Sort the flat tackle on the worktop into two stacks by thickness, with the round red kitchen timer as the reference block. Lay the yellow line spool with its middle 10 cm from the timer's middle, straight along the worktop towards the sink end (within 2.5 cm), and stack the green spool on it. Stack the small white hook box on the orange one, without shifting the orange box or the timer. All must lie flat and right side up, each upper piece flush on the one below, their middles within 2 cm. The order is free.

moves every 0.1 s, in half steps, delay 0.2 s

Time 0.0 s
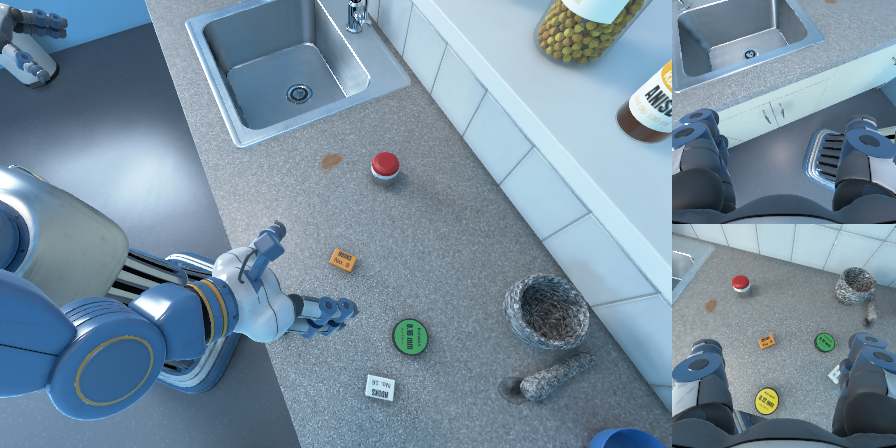C568 R487603271561566543560497420114t500428616i515570617m485570617e411505266 L343623401574567504506500400115t500572616i515429617m485429617e290516371

hold
R504506494500502500500t500505500i500494500m500494500
R509518485498508498500t500511500i500488500m500488500
R515530477496512498500t500511500i500489500m500489500
R520538473496516498500t500510499i500490499m500490499
R524544466496518496500t500510499i500490499m500490499
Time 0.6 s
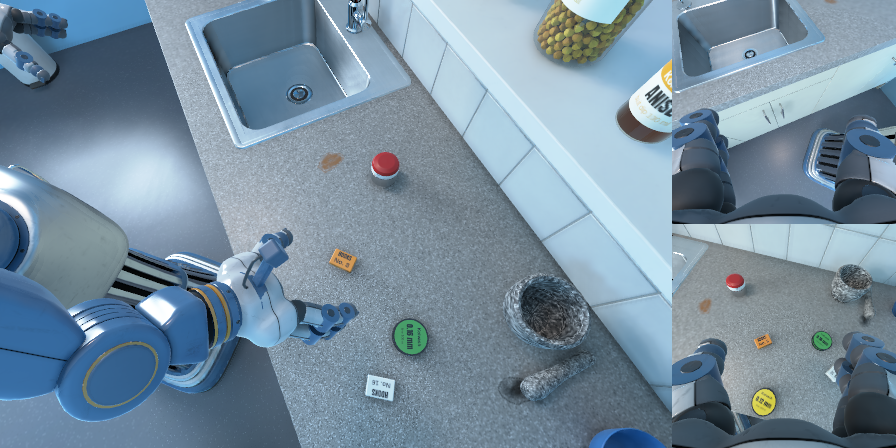C568 R488606269563566540557496418104t500435617i515562618m485562618e412506265 L343623401574567504506500400115t500572616i515429617m485429617e290516371

R526548462496520496500t500511500i500489500m500489500
R529554458494522496500t500511500i500488500m500488500
R531558456494524496500t500512500i500488500m500488500
R531558456494524496500t500511500i500488500m500488500
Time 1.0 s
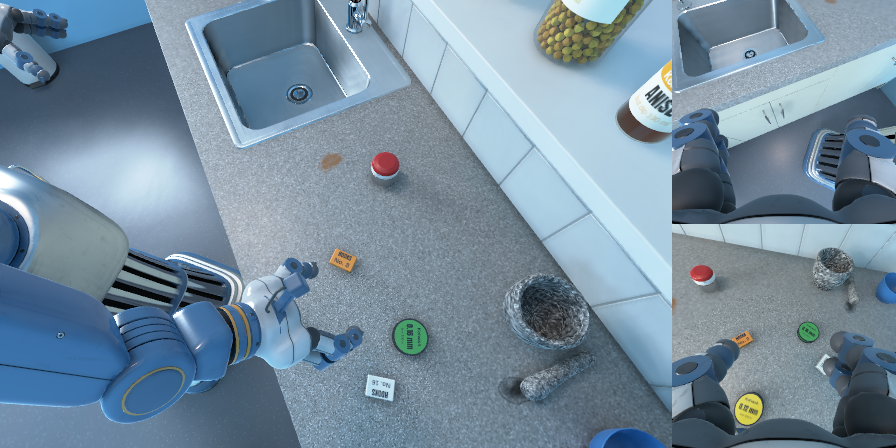C568 R494616262569566529544492411081t500447616i515551617m485551617e419512263 L343623401574567504506500400115t500572616i515429617m485429617e290516371

R531558456494524496500t500511500i500488500m500488500
R531558456494526496500t500503500i500497500m500497500
R531558456494526496500t500512497i500491498m500491498
R529558458494524496500t500505500i500496500m500496500
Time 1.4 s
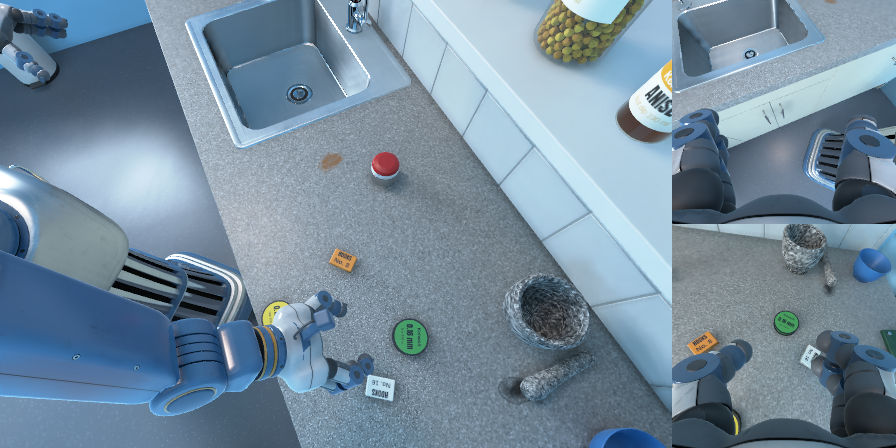C568 R500629252575565513528487405056t500459616i515538618m485538618e429522260 L343623401574567504506500400115t500572616i515429617m485429617e290516371

R529556458494522496500t500507499i500494499m500494499e538556500
R528552462494522496500t500513496i500488497m500488497e534554502
R524548466494520496500t500499500i500501500m500501500e530552506
R520542473496518496500i500503501m500503501
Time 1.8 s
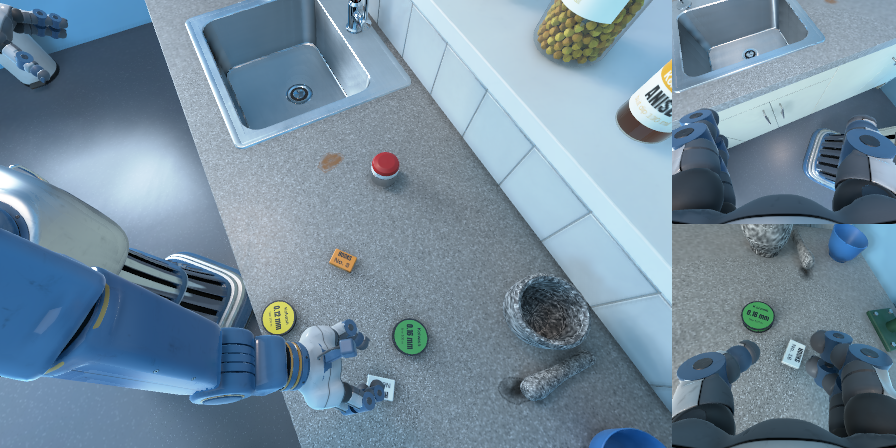C568 R507641242577564496510482402044t500466615i515533617m485533617e439534260 L343623401574567504506500400115t500572616i515429617m485429617e290516371

R515538477496516498500e528546532
R511532481496512498500e532544560
R507526491498508498500e529542568
R506512496e517530551
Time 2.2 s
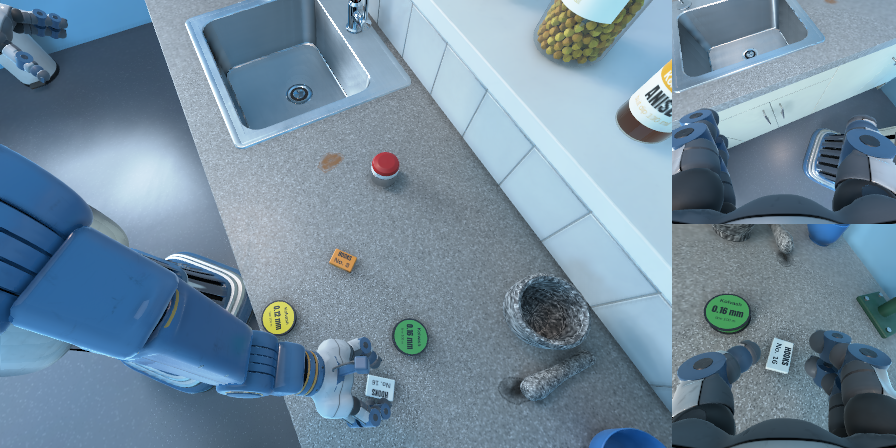C568 R510651236577562484497479402045t500466615i515533617m485533617e445544263 L343623401574567504506500400115t500572616i515429617m485429617e290516371

R502504498
hold
hold
R500502500
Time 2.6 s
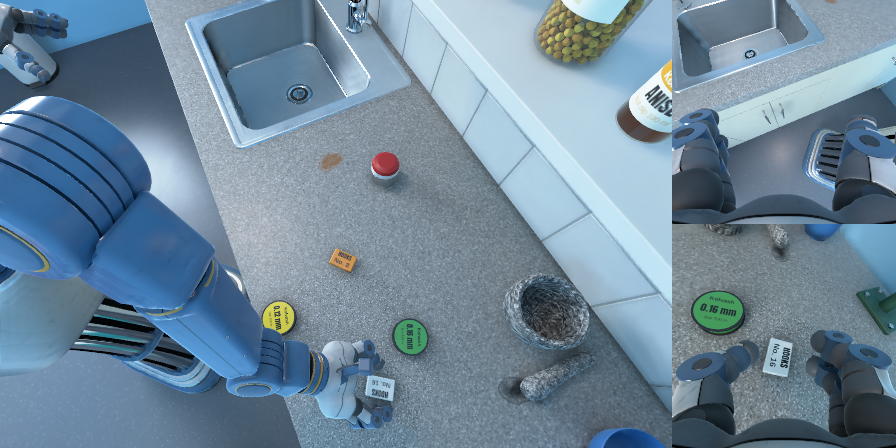C568 R512653236577562482495478403046t500465615i515534617m485534617e449551273 L343623401574567504506500400115t500572616i515429617m485429617e290516371

R506514500
R512526497e511532509
R512536493e513544517
R512538495t500502501i500497500m500497500e514550525
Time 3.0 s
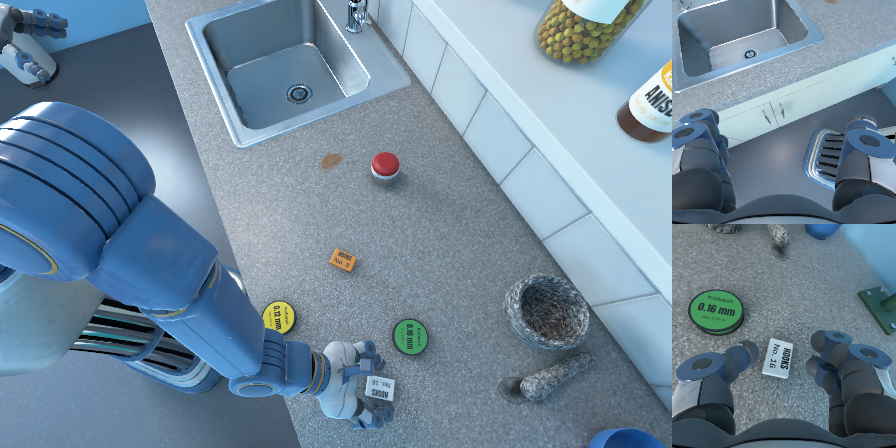C568 R512655235577562482495478403046t500465615i515534617m485534617e450552273 L343623401574567504506500400115t500572616i515429617m485429617e290516371

R508534497t500508501i500492500m500492500e512550529
R506526500t500511500i500488500m500488500e508542530
R502516500t500506500i500495500m500495500e504528526
R502508500t500504499i500496499m500496499e503520516
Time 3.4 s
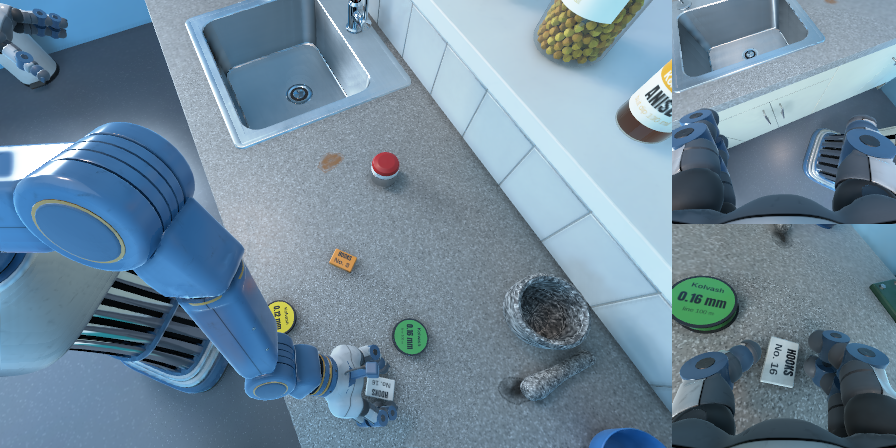C568 R515663235577562482495478403039t500468616i515530618m485530618e452562278 L343623401574567504506500400115t500572616i515429617m485429617e290516371

R500504498t500506498i500495498m500495498
Rt500507497i500494498m500494498
hold
Rm500493498
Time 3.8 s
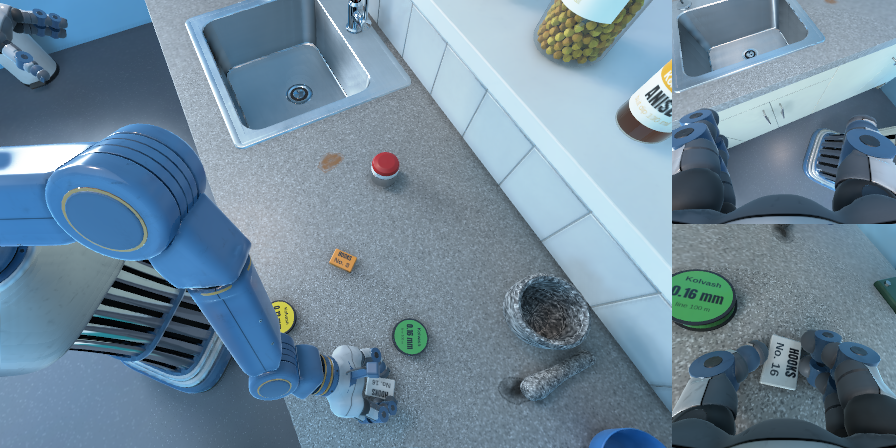C568 R515665234577562482495478403028t500474616i515524617m485526617e453566281 L343623401574567504506500400115t500572616i515429617m485429617e290516371

R500498500
R498484502m500492497
R497470508i500499499
R492460527500504500500t500505498m502492497e492484569
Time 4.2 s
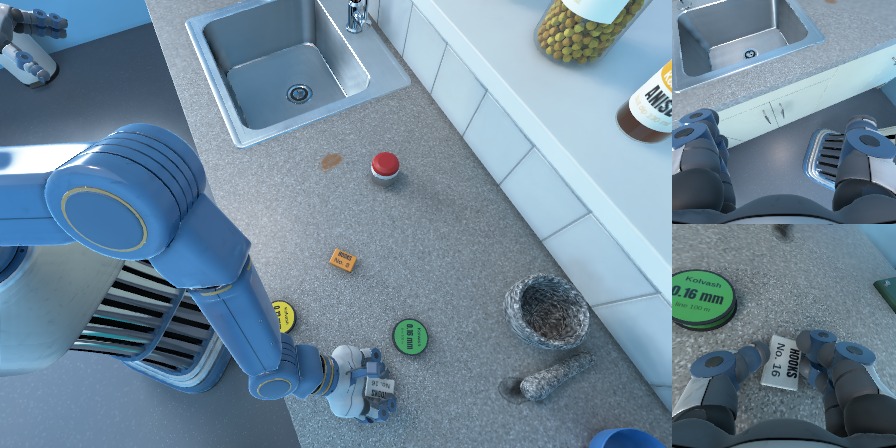C568 R515664234576562482495478403025t500475615i515520616m484526618e453566282 L343623401574567504506500400115t500572616i515429617m485429617e290516371

R485460543500506500500e485518635
R484468559500508500500i500499500e466570683
R484478567500508500500e446602682
R489482573498508498500e432596649
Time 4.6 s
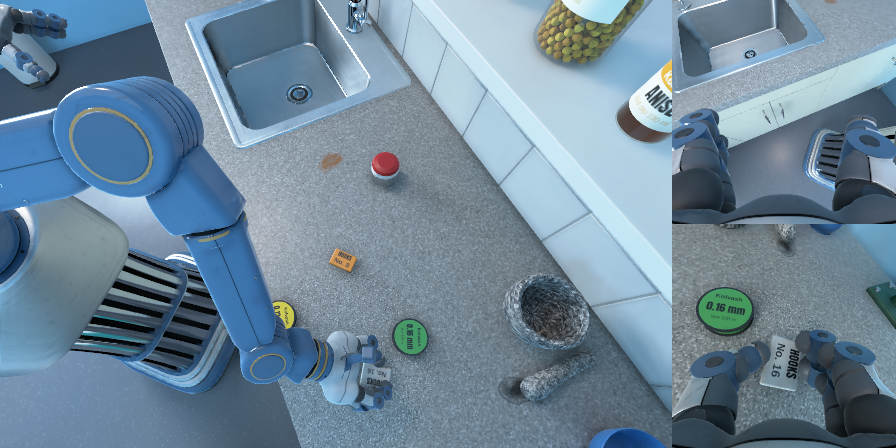C568 R512657241576562480492479403024t500476615i515519615m483526617e452565296 L343623401574567504506500400115t500572616i515429617m485429617e290516371

R481486581498510498500e422574623
R474488596500510498500e413544612
R469496606500512498500e412516598
R471496608500512498500e409506586
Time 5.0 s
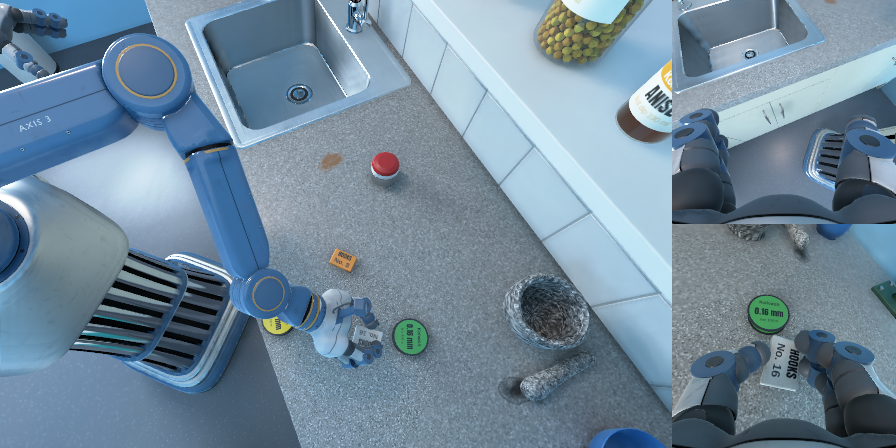C568 R509653258574562475486478403024t500476615i515519615m483526617e439582329 L343623401574567504506500400115t500572616i515429617m485429617e290516371

R471498604500512500500e409506574
R472500594498512500500e414506560
R477506580498510500500m503491497e429510543
R482512567500508500500e444510530
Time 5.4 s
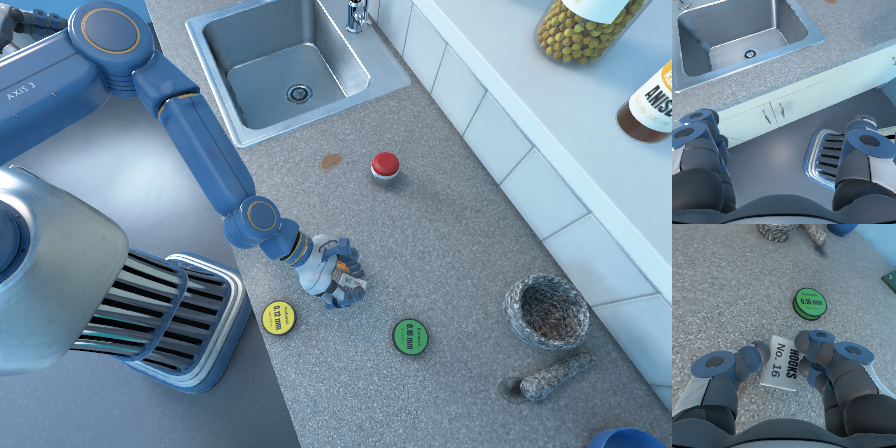C568 R503652281572562468477478405024t500476615i515519615m483526617e420585349 L343623401574567504506500400115t500572616i515429617m485429617e290516371

R489516545e465512516
R494520524e480516507 L500498498
R497516508e494514500
R498508502500502500500e498504500
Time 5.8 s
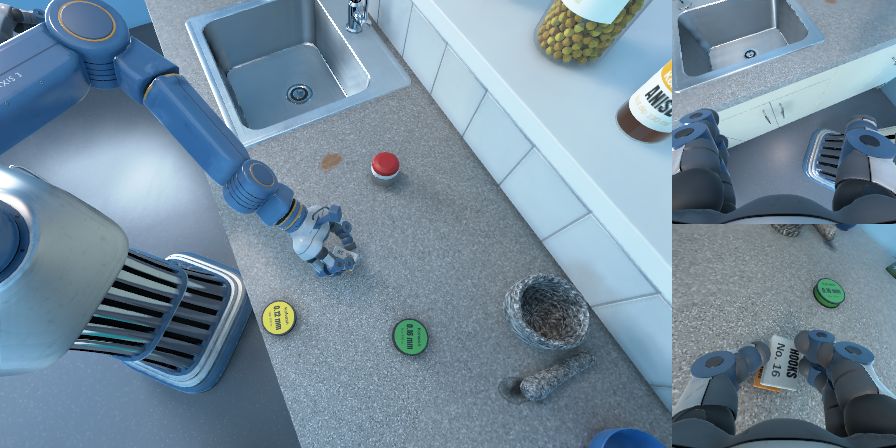C568 R500655294571561465472478407024t500476615i515519615m484526618e407587356 L343623401574567504506500400115t500572616i515429617m485429617e290516371

hold
hold
R502506500
R502514500500502500500e500512498
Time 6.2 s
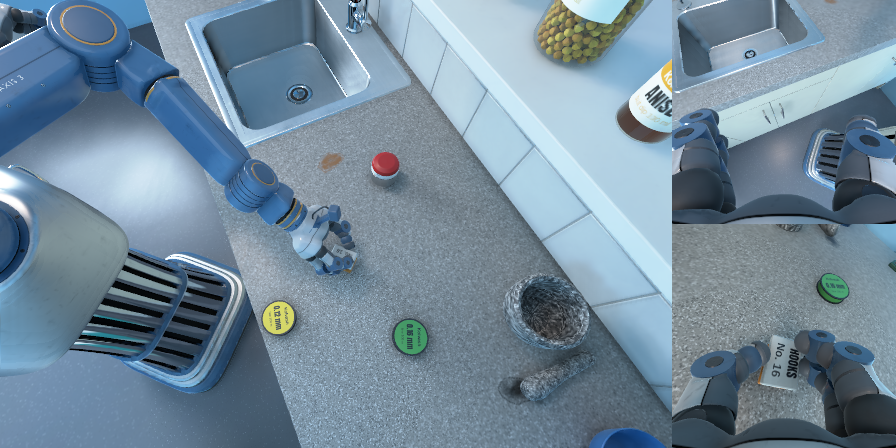C568 R499657295570561464471478407024t500476615i515519615m484526618e406589356 L343623401574567504506500400115t500572616i515429617m485429617e290516371

R500518500500504500500e498516498
R500516498e498516498
R500510498e500512498
R500506500t500503499m502493497e500508498
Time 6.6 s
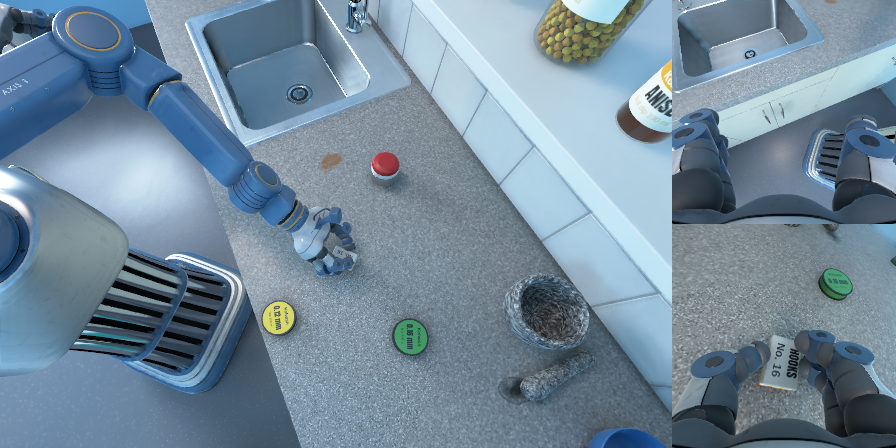C568 R500660295570561463470478407024t500476615i515519615m484526618e406591356 L343623401574567504506500400115t500572616i515429617m485429617e290516371

Rt500501500m501497499e502504498
R500502500t500499500i500501500m500501500
Rt500499500i500502500
Rt500498500i500503500m499502500
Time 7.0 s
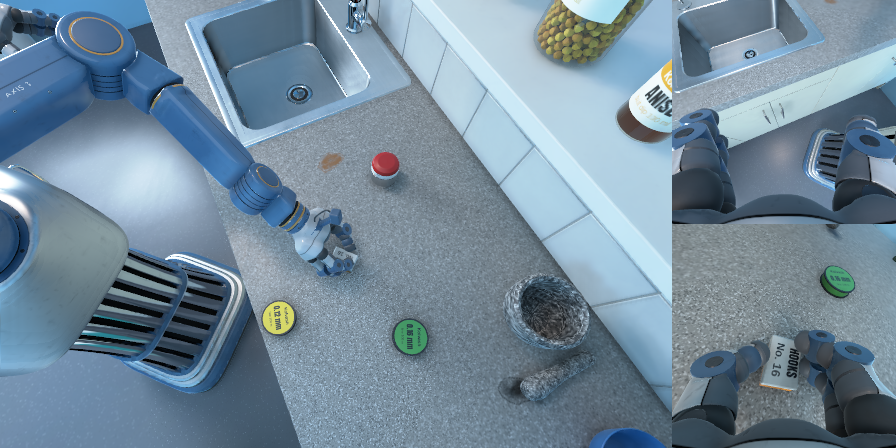C568 R500661295570561463470478407025t500475615i515519615m484526618e406593356 L343623401574567504506500400115t500572616i515429617m485429617e290516371

Rt500498500i500503501m499502500
R500500498t500494500i500508501m500505500
Rt500494500i500509501
Ri500508501m501503499
Ri500506501
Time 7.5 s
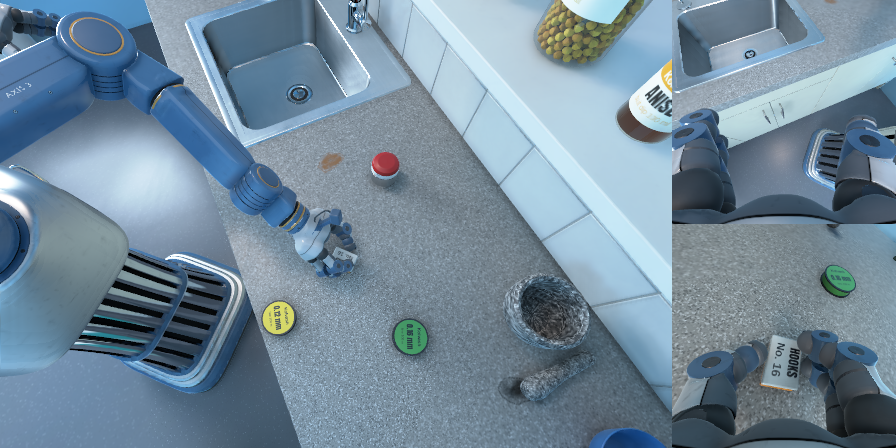C568 R500662295570561463470478407031t500472615i515522616m484529618e406593356 L343623401574567504506500400115t500572616i515429617m485429617e290516371

R498490498i500504501
R496474496t500500501
R485462489502504500500t500494501i500508501m500506501
R468456476504510500500t500488500i500513500m500511500
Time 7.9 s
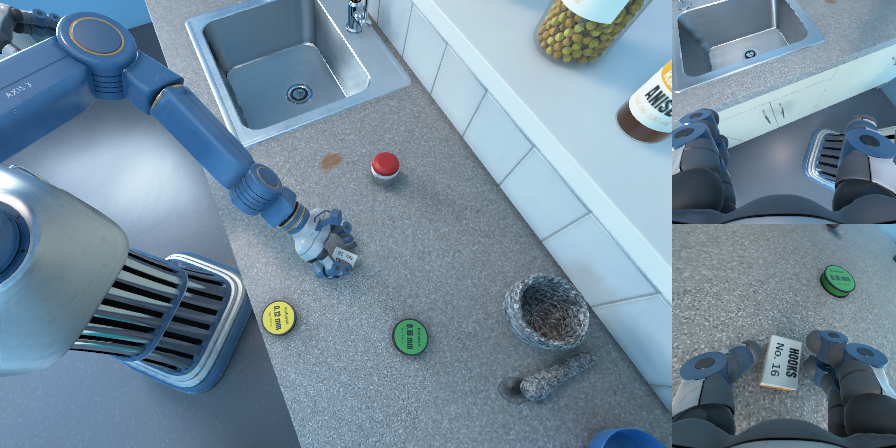C568 R500661295570561463470478407041t500467615i515530617m485532617e406592356 L343623401574567504506500400115t500572616i515429617m485429617e290516371

R451462461504514498500t500483500i500517500m500516500e477486512
R439474450504516498500t500484500i500517500m500516500e467510512
R430488444504518498500i500512500m500512500
R430494442506518498500
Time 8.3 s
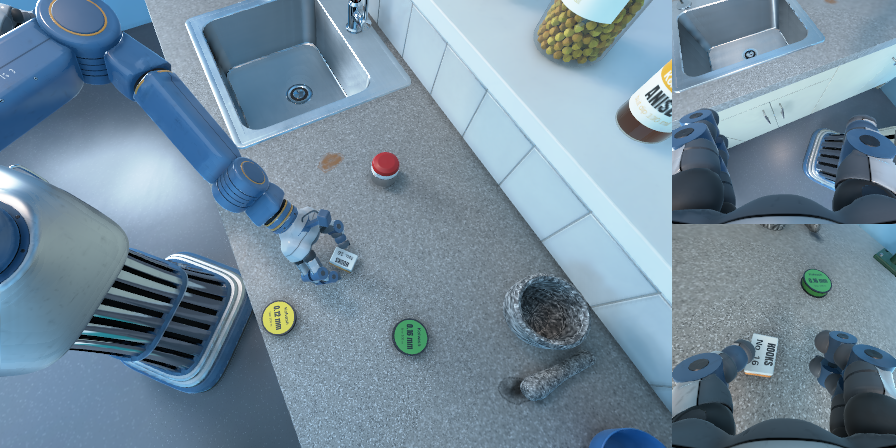C568 R493652290568562460464480409059t500458616i515540617m485540618e403587358 L343623401574567504506500400115t500572616i515429617m485429617e290516371

R430498442506518498500
R432502444504516498500
R441504452504514498500t500499500
R449504459504514498500
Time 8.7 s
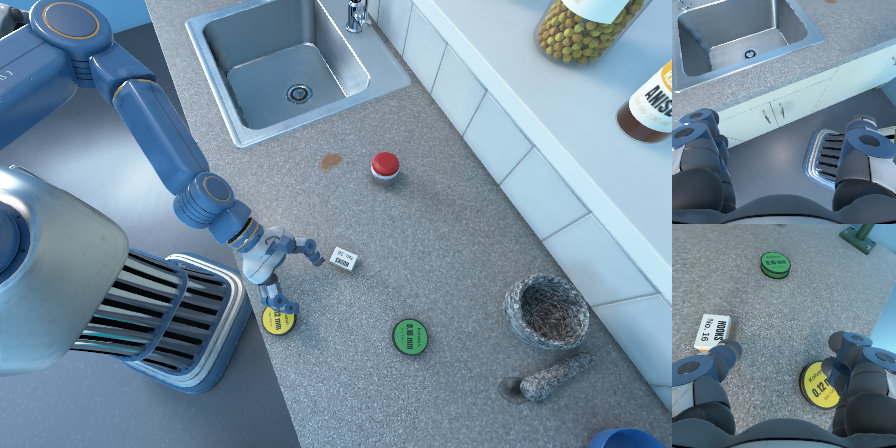C568 R478651278563562454452485414081t500448616i515551617m485551618e398590360 L343623401574567504506500400115t500572616i515429617m485429617e290516371

R462510468502510500500
R475514480502506500500
R485512487500504500500
R494506494500502500500
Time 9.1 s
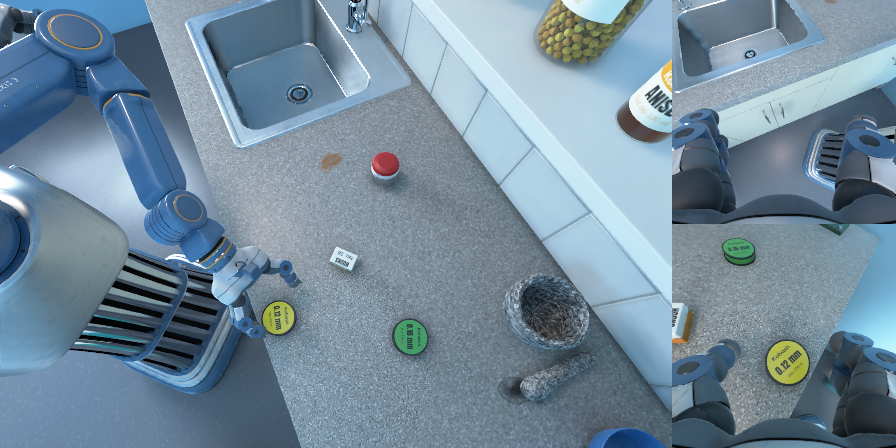C568 R466652270560562449444487418082t500447616i515552617m485551618e395595360 L343623401574567504506500400115t500572616i515429617m485429617e290516371

hold
hold
R506512496
R509526491
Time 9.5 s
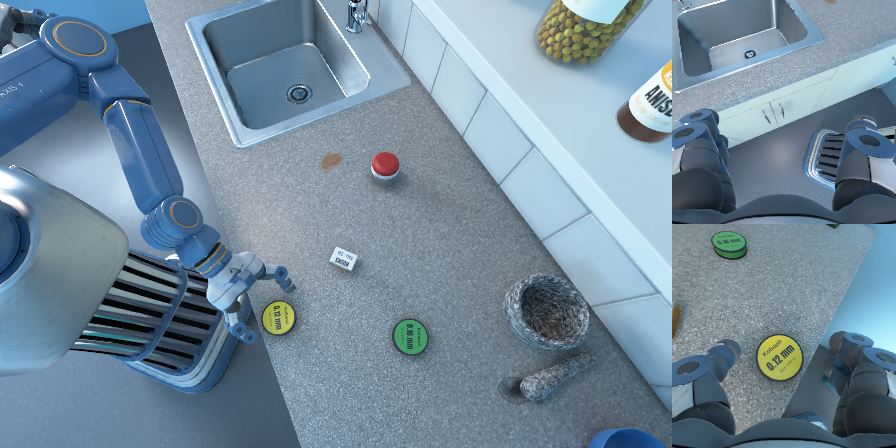C568 R464654268559562449442488419082t500447616i515552617m485551618e395597360 L343623401574567504506500400115t500572616i515429617m485429617e290516371

R509536491
R508540493t500502500i500497500m500498500
R504534494t500508500i500492500m500492500
R504526496t500511500i500488500m500488500
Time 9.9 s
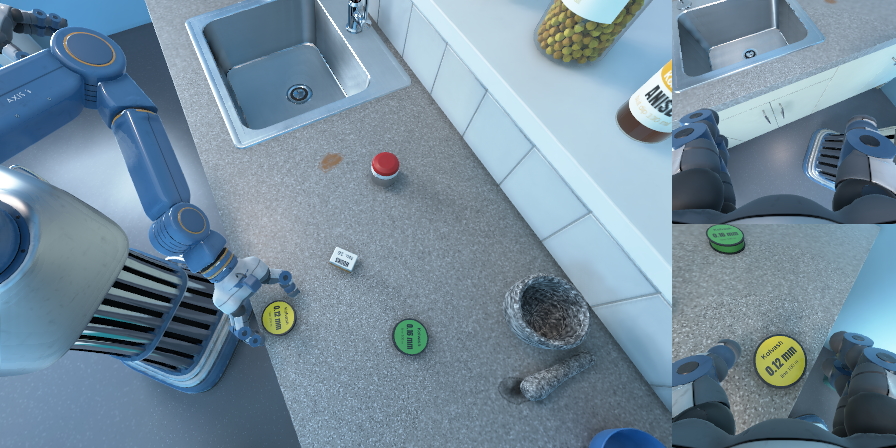C568 R466658267559562449442488419082t500447616i515552617m485551618e396601358 L343623401574567504506500400115t500572616i515429617m485429617e290516371

R502518498t500511500i500488500m500488500
R502510498t500502500i500498500m500499500
Rt500504499i500497499m500497499
Rt500506499i500496499m500495499
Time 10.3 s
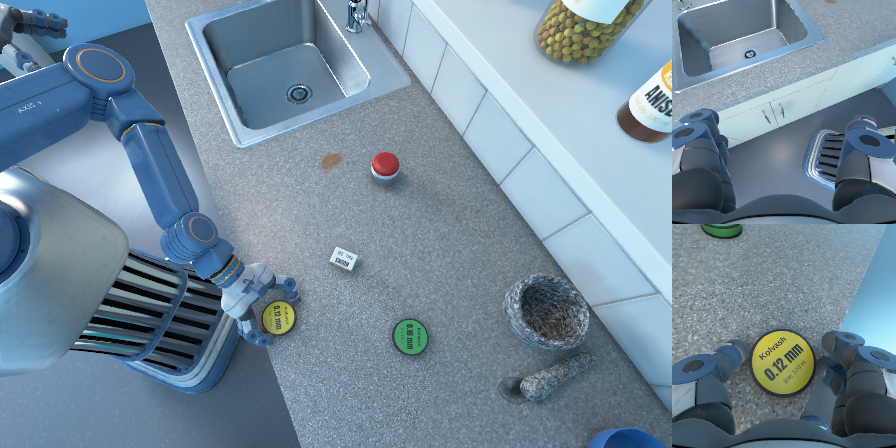C568 R467665266559562449442488419064t500456616i515543617m485543618e396606356 L343623401574567504506500400115t500572616i515429617m485429617e290516371

Rt500507498i500495499m500493499
Rt500508499i500494500m499491499
R500498500t500508499i500495500
R500484500m499490499
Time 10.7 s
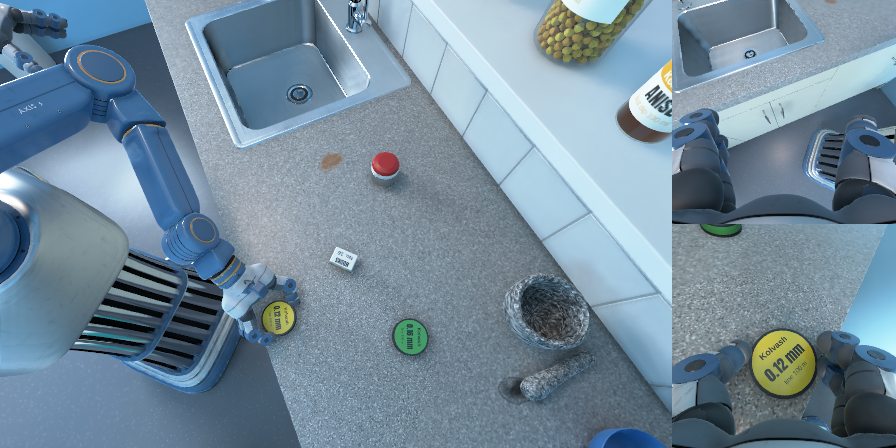C568 R467665266559562449442488419060t500458616i515539617m485543617e396606356 L343623401574567504506500400115t500572616i515429617m485429617e290516371

R500468500i500497500m500489499
R502448506500498500500t500507499
R507434518500494500500
R517430541500490500500
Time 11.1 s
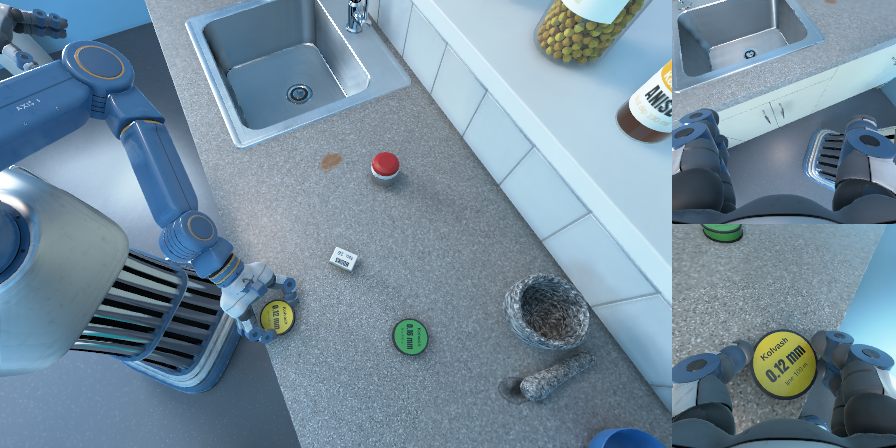C568 R467662266559562449442488419056t500459616i515534617m483543617e397604357 L343623401574567504506500400115t500572616i515429617m485429617e290516371

R528438564500488500500m503490499
R536460584500488500500t500506499
R540482594500488500500m503491499e469454514
R542496597500488500500i500501500
